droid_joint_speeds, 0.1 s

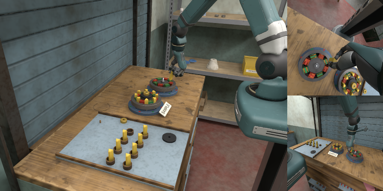R joints 34 26 113 42 165, 457 -271 132, 57 -19 -80, -76 25 -60, 0, tips 22 41 124, 18 63 109, 6 44 74. Torso joints 656. Base. Camera 270 846 571, 25 -85 -46, -95 -30 3

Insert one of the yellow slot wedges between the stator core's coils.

[0.04, 0.18, -0.05, -0.13, 0.06, 1.00, 0.000, 0.000, 0.000, 0.000, 0.000, 0.000, 0.000, 0.000, 0.000, 0.000, 0.000, 0.000, 0.00]
